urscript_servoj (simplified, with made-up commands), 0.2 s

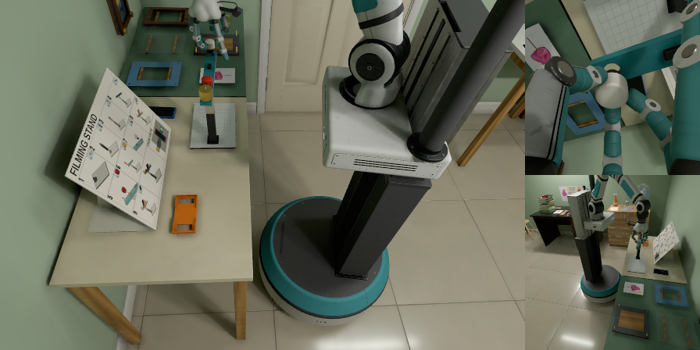R joints 27 24 103 0 54 -50, 532 -235 1053, 0 0 -100, 92 40 0, 25, tips 0 -21 146, 95 -31 143, 12 16 146, -12 16 146, -89 -29 145. Torso joints 739. Base. Camera 281 753 1647, 3 -62 -78, -99 -11 5
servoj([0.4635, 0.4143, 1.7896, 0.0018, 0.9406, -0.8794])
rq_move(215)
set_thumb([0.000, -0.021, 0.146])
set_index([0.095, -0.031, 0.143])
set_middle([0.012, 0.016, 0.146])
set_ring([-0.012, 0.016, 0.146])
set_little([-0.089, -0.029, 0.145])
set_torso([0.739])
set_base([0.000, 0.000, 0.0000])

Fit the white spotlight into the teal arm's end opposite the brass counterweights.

servoj([0.4629, 0.4201, 1.7977, 0.0022, 0.9269, -0.8789])
rq_move(239)
set_thumb([0.000, -0.002, 0.135])
set_index([0.100, -0.033, 0.139])
set_middle([0.002, 0.003, 0.137])
set_ring([-0.002, 0.002, 0.136])
